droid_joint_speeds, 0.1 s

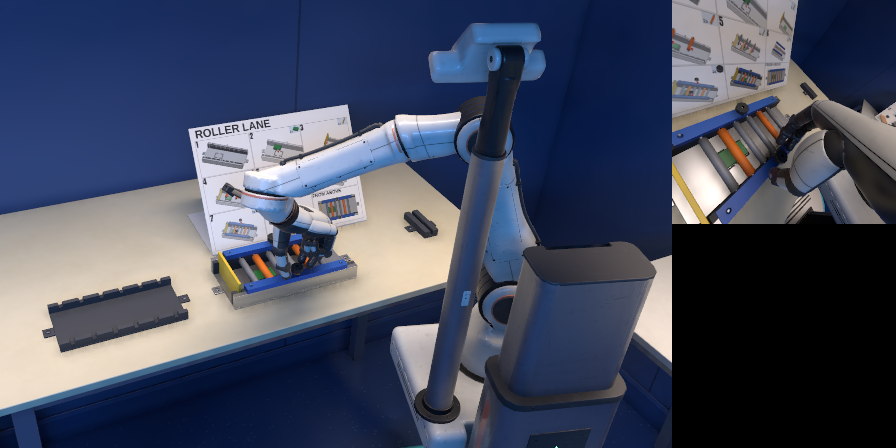R joints -75 11 108 -62 101 103, 296 385 73, 2 1 -100, 64 -77 0, 44, tips 21 34 176, 34 98 178, 8 99 178, -14 58 87, -31 56 78. Torso joints 421. Base. Camera -1006 612 1054, 81 -19 -55, -18 -98 7

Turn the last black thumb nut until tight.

[0.00, 0.00, 0.00, 0.00, 0.00, 0.00, 0.67, 0.000, 0.000, 0.000, 0.000, 0.000, 0.000, 0.000, 0.000, 0.000, 0.000, 0.010, 0.027, 0.004, -0.001, 0.020, 0.000, 0.000, 0.000, 0.00]
